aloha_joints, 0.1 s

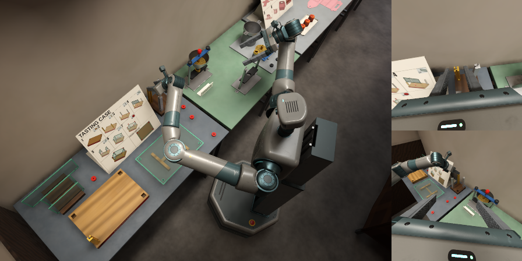R joints 125 79 -46 133 -60 96 52, 350 -334 434, 72 34 -60, 34 -93 -13, 128. L joints 92 5 -74 80 -127 79 53, 786 -125 208, 66 -25 -71, -35 -94 0, 45. Torso joints 617. Base. Camera 305 724 1437, 11 -47 -87, -94 -33 6
[1.610, 0.090, -1.289, 1.403, -2.211, 1.376, 0.929, 0.35, 2.184, 1.383, -0.808, 2.313, -1.056, 1.675, 0.902, 1.00, 0.617, 0.000, 0.000, 0.000]

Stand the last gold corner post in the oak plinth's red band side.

[1.603, 0.088, -1.295, 1.399, -2.220, 1.364, 0.921, 0.35, 2.184, 1.384, -0.807, 2.313, -1.055, 1.674, 0.901, 1.00, 0.617, 0.000, 0.000, 0.000]
